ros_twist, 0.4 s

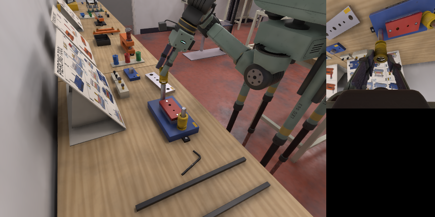R 618 -122 184, 42 -13 -90, 30 96 0, 33. Base. Camera 870 406 477, -33 -69 -64, -91 41 3

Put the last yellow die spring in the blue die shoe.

twist: {linear: {x: 0.000, y: 0.000, z: -0.011}, angular: {x: 0.00, y: 0.00, z: 0.00}}
gripper: {position: 0.022}
cmd_vel: {linear: {x: 0.000, y: 0.000}, angular: {z: 0.000}}
